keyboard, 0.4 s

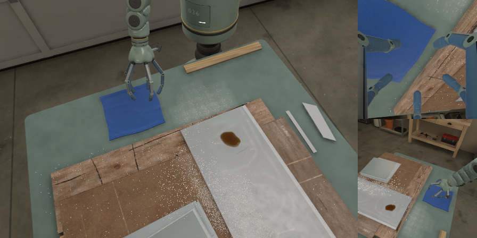R -200 875 682, -4 90 -44, -11 -44 -89, 94, tips 0 -54 192, 50 -16 191, 31 43 191, -31 43 191, -50 -16 191. Camera 1011, -6 84 53, 100 7 0

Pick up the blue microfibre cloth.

> a53 f62 w2 i6 q5 j9 x1
